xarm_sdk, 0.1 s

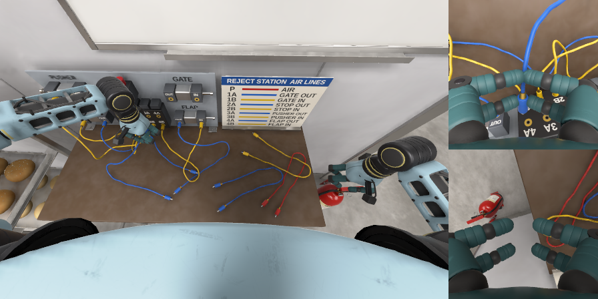R 288 -386 131, 0 0 -100, 29 96 0, 20, tips 19 -18 109, 19 18 109, -19 18 109, -19 -18 109. L 438 303 146, 2 9 -100, 27 96 9, 0, tips 18 6 107, 19 -6 107, -19 -12 107, -19 11 107. Base. Head 1 62. Camera 117 1 675, 47 1 -88, 2 -100 0
right.set_servo_cartesian([287.9, -385.8, 131.2, 179.9, 0.0, 163.1])
right.set_gripper_position(149)
right.move_thumb(18.6, -17.9, 109.1)
right.move_index(18.6, 17.9, 108.9)
right.move_middle(-18.6, 17.9, 108.9)
right.move_ring(-18.6, -17.8, 109.0)
left.set_servo_cartesian([437.6, 303.1, 146.0, 175.0, -0.3, 164.2])
left.set_gripper_position(0)
left.move_thumb(18.4, 6.0, 107.2)
left.move_index(18.6, -5.9, 106.7)
left.move_middle(-18.6, -11.8, 107.4)
left.move_ring(-18.6, 11.1, 107.1)
base.move(0.0, 0.0, 0.0)
head.move(1.3, 61.8)

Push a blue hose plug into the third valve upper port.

right.set_servo_cartesian([287.9, -386.1, 131.0, 179.9, 0.0, 163.1])
right.set_gripper_position(155)
right.move_thumb(18.6, -18.4, 108.6)
right.move_index(18.6, 18.2, 109.1)
right.move_middle(-18.6, 18.2, 109.1)
right.move_ring(-18.6, -18.3, 109.1)
left.set_servo_cartesian([480.1, 324.2, 143.4, 173.9, 0.0, 178.7])
left.move_thumb(18.3, -3.8, 98.5)
left.move_index(18.6, 8.9, 94.1)
left.move_middle(-18.6, 5.2, 93.3)
left.move_ring(-18.6, -4.9, 94.3)
